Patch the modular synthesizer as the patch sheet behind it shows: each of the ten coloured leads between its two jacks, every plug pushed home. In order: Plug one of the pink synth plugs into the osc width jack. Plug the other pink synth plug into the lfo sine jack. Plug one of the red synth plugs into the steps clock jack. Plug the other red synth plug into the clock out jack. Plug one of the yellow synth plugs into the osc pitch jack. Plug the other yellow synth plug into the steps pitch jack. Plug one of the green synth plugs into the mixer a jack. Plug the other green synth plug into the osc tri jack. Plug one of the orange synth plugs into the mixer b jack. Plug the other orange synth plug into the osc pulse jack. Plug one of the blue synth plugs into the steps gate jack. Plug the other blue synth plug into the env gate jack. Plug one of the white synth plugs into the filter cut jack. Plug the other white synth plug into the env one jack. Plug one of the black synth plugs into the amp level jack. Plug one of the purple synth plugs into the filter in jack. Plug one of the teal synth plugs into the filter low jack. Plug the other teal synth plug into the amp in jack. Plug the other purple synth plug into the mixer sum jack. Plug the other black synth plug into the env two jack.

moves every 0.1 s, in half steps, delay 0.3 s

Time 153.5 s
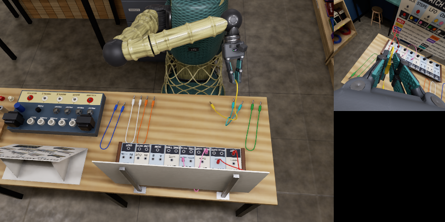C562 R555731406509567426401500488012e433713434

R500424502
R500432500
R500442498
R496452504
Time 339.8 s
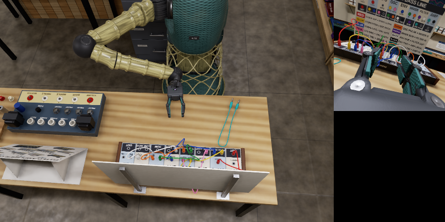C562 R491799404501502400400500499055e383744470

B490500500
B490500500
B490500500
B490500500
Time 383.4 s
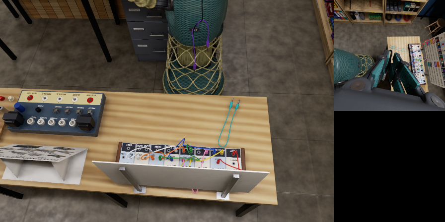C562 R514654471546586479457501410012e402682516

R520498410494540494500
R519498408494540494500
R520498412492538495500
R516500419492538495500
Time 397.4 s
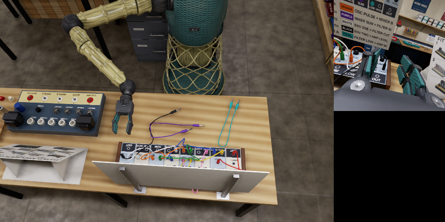C562 R425793379492509401400500508055e353758524

R551504534556500496500
R567502535556500496500
R579502536558502496500e554432446
R585502536562504495500
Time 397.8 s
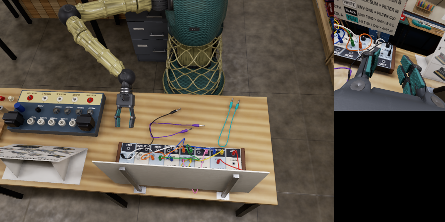C562 R429793387493547412400500508055e355744526

R587502538562512493500
R585500536559524490500
R583500532555534488500
R578500526551542486500
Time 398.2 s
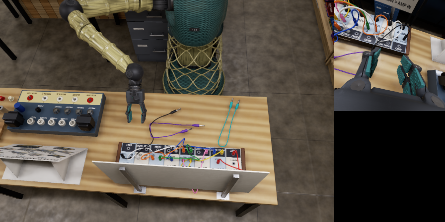C562 R445793395495579439400500509055e365729515

R576502519547548485503
R577500508541552483500
R580502502531556484500
R584502496517558489500e557500454
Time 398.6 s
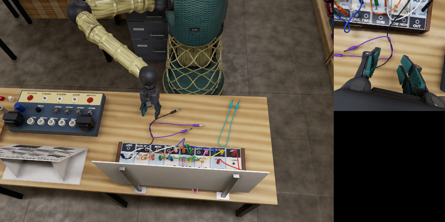C562 R462793402494597477405502533055e382720500

R584500494508558493500
R584500494504558496500
R582498494500558498503
R582500494500558500500
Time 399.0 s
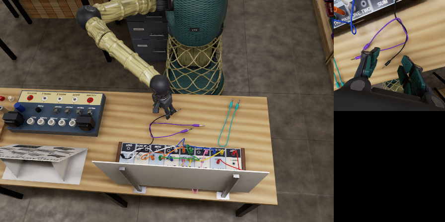C562 R479793403501600500427500568058e396718488

R582506494500558500500
R582516494500558500500
R576532494500554500500
R566552493500546500500
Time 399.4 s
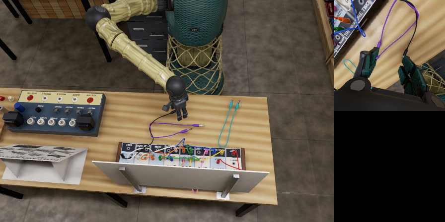C562 R495793402502600501458500591061e410713482

R550570494498536498500
R530580498498522498500e522530474
R514578501500510498500
R504568500
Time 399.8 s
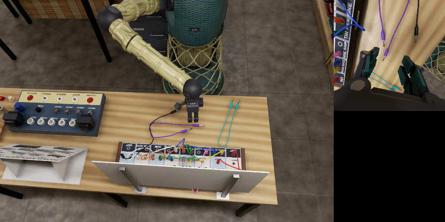C562 R514800400502600501503499600061e424711476

R500550500
R500526500
R500510502
hold
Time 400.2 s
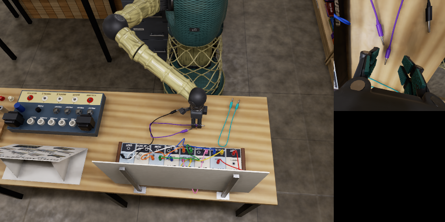C562 R518817400503600500513499599061e428717471

R500502500
hold
hold
R498500500500500500467
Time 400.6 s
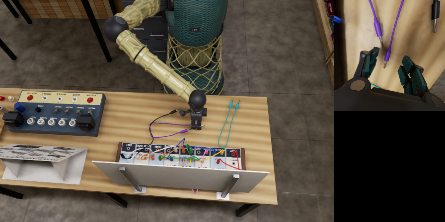C562 R518821400503600500513500599061e428719470

R494502500
R490504501500498500500
R490504501
R490506501500498502500
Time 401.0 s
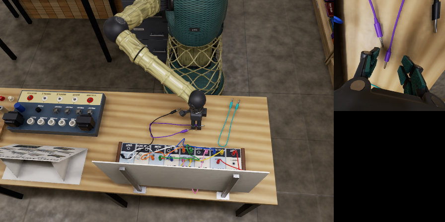C562 R517821400503600500513500599051e428719470

R492506501
R492506501500498500500
R492506501
R492508503500498500500
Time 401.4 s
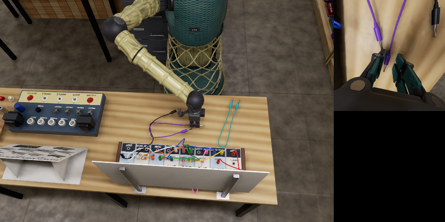C562 R515822400503600500512500599028e427720470

R492508501
R494508500
R494510500
R498512500
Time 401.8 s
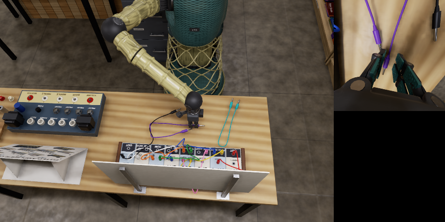C562 R513824400503600500510500599028e426720470

R500510500
R500510500
R500500500
hold
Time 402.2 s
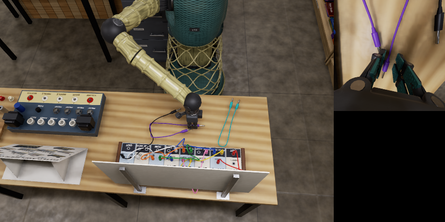C562 R512826400503600500510500599028e425721470

hold
hold
hold
hold
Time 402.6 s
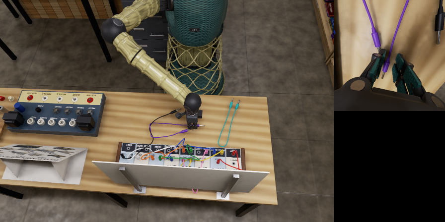C562 R512826400503600500510500599028e425721470

R502500502500498500472
hold
R500500500
hold
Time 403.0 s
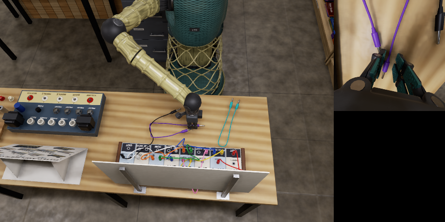C562 R512826400503600500510500599027e425721470

hold
hold
R504498502
R510496501
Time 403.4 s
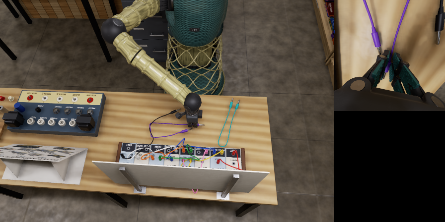C562 R512826400503600500510500600012e425722470

R524496504498500500500
R535498507
R531500508
R520498505
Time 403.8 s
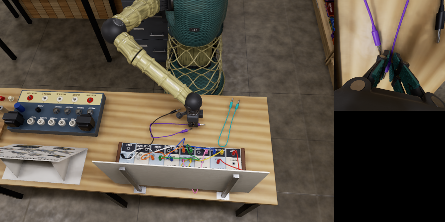C562 R514826400503600500510500600012e426721470

R508498501
hold
hold
R502502504500500500510
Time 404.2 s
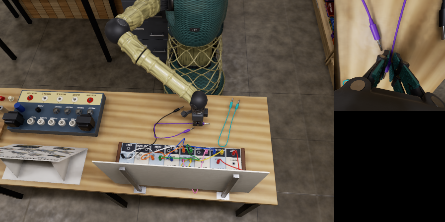C562 R519826401503600499510501600012e430720469

R502504506500500500509
hold
hold
hold
hold
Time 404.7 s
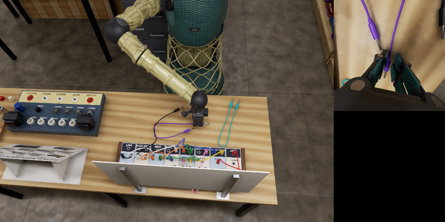C562 R520826402503600499510501600022e430720469

hold
hold
R498502500
R498502500500498500500
R498502500
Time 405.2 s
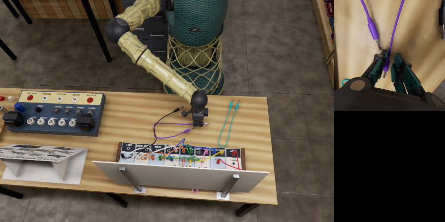C562 R520826402503600499510501600021e430720469

hold
R498502500
R500502500500498500500
R500502500
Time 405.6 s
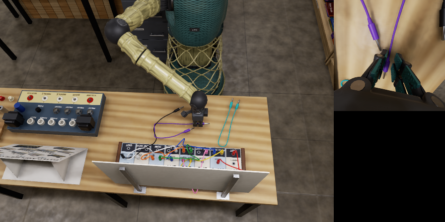C562 R519827402503600499509500600021e429721469

R500502500
hold
R500502500
R500502500
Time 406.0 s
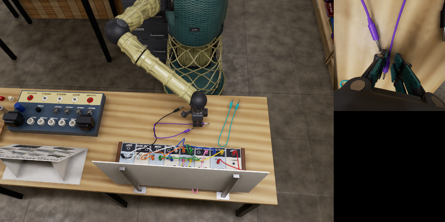C562 R519827402503600499508500600021e429721469

R500504500
R500500500
hold
hold
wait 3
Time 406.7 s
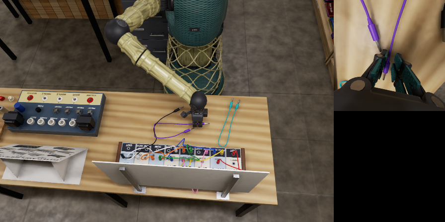C562 R519827402503600499508500600021e429721469

R500500502500500500479
hold
hold
hold
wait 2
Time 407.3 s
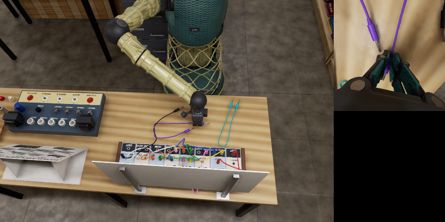C562 R519827402503600499508500600012e429721469

R502496500
R504492502
R511484509500498502500
R519476519500494502500
R537466533500490500500
R550460547502486500500
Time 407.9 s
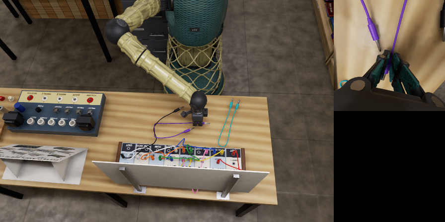C562 R519827402503600499508500600012e429721469

R558456554502484500500
R560454558500484500500
R561456560500484500500
R563456560502484502500
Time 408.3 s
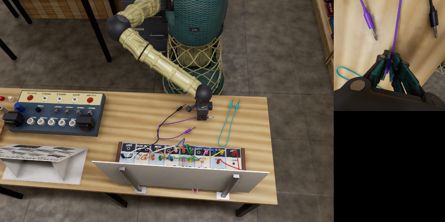C562 R526820409502600500501500600012e432716470

R563456560502484502500
R563456560500482500500
R563456560500482500500
R563456560502484500500e534482503
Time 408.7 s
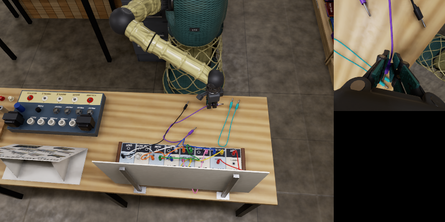C562 R540810421502600500489500599012e439709472

R565456559502484500500
R562458558502482500500
R565462559500482500500
R565468561500484500500
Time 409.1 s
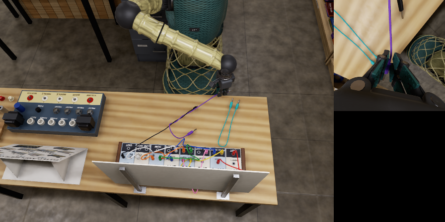C562 R553801434501600500476500597012e446703474

R565478561500484500500
R563490560502484500500
R563496560502482500500
R565498559500482500500
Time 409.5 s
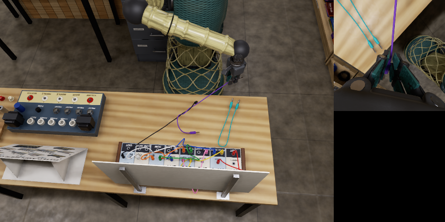C562 R567792447500600500463500593012e456698476

R565498559500484498500e552502498
R563500560500484500500e552504498
R560502558500484500500
R558500556500484498500
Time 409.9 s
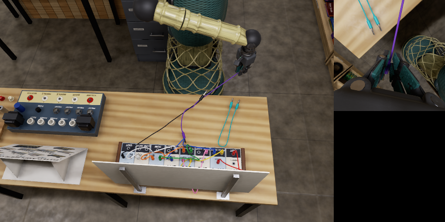C562 R580791460500600500452500587012e467696476

R552500548500486498500
R541500537502488500500
R526500524502492500500
R513500511
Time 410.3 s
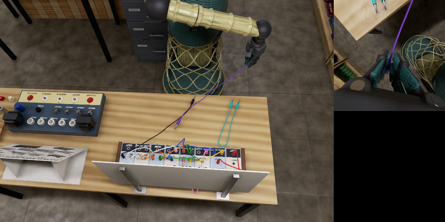C562 R594791473500600500441500581012e479696477

hold
R500498502
hold
R500500500
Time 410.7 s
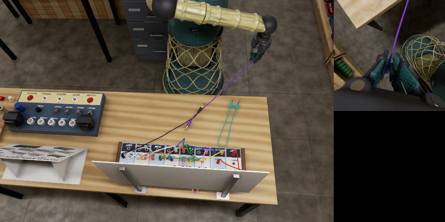C562 R600791478500600500436500577012e486696477

hold
hold
hold
R498500500
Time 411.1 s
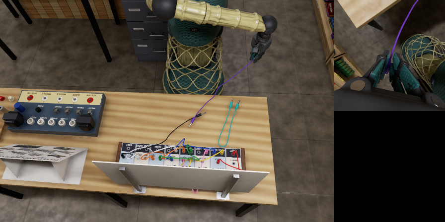C562 R600791479500600500437500577012e486696477

hold
R500500500
hold
hold
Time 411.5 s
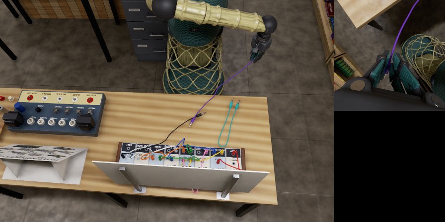C562 R600791478500600500437500577012e485696477

hold
hold
hold
R500496500
R500488500
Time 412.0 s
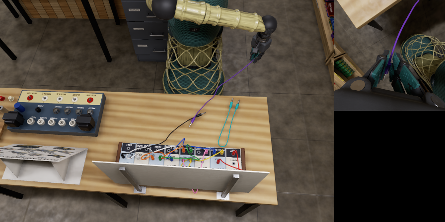C562 R600791478500600500437500577012e485696477

R498468500
R496446498498498502500
R479426486496496504500
R456416469494492506500
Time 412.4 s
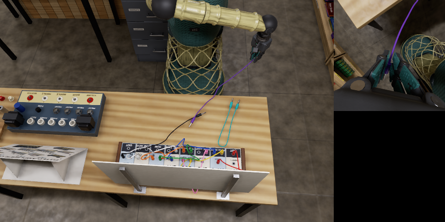C562 R600789478500600500437500577012e485696477

R428414449493488509500
R409418434491484513500e425478516
R398424427487482515500e421480516
R396428425485482515500
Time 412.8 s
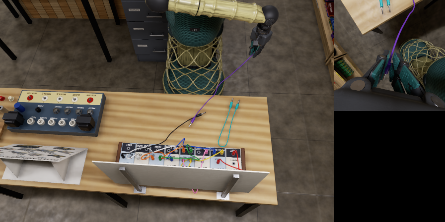C562 R593773474497600497433500574012e479690481

R394428426485482513500
R394426426485482513500
R394426424485482513500
R394428423483482513500
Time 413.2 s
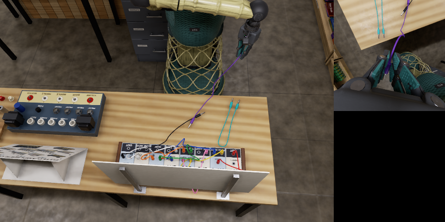C562 R571756458489599487424500565012e462685485

R394426424483482513500e426494527
R396424425483482511500
R405420431485484509500
R419414440487486509500
